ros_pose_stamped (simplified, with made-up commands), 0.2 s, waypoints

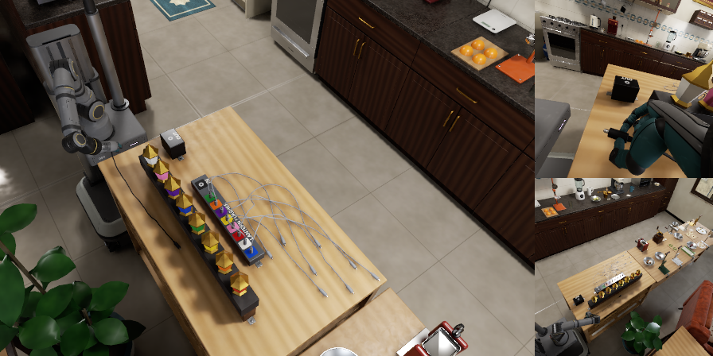R 344 -11 117, -45 12 -89, 40 91 -7, 4, tips 14 25 90, 16 46 91, 6 38 53. Base. Camera 1577 -199 1444, -46 38 -80, 58 81 5
pose: {position: {x: 0.3444, y: -0.0110, z: 0.1171}, orientation: {x: -0.208, y: -0.949, z: -0.013, w: 0.238}}
gripper: {position: 0.0039}
thumb: {thumb_x: 0.0143, thumb_y: 0.0254, thumb_z: 0.0904}
index: {index_x: 0.0164, index_y: 0.0457, index_z: 0.0911}
middle: {middle_x: 0.0056, middle_y: 0.0380, middle_z: 0.0526}
base: {forward: 0.0000, left: 0.0000, turn_left: 0.000}

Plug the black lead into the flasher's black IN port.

pose: {position: {x: 0.3512, y: -0.0269, z: 0.1622}, orientation: {x: -0.291, y: -0.939, z: -0.037, w: 0.181}}
gripper: {position: 0.0000}
thumb: {thumb_x: 0.0153, thumb_y: 0.0324, thumb_z: 0.0864}
index: {index_x: 0.0174, index_y: 0.0357, index_z: 0.0851}
middle: {middle_x: 0.0056, middle_y: 0.0381, middle_z: 0.0525}
